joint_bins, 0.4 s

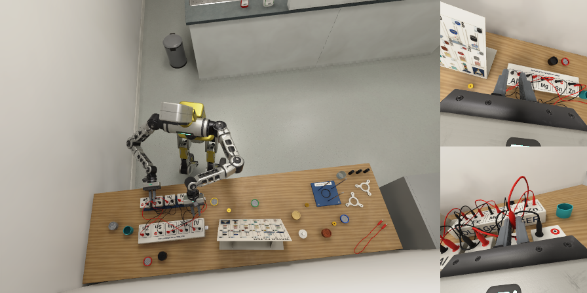R joints 24 46 -43 118 -11 -40 61, 544 -162 922, 95 26 -17, 26 -96 0, 11. L joints 104 33 -85 87 65 -89 67, 601 176 1087, 61 16 -78, 25 -97 0, 23. Torso joints 359. Base. Camera 776 415 2467, -40 -11 -91, -16 99 -5

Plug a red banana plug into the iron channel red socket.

120 124 130 121 118 136 131 0 128 128 128 128 128 128 128 54 128 128 128 128
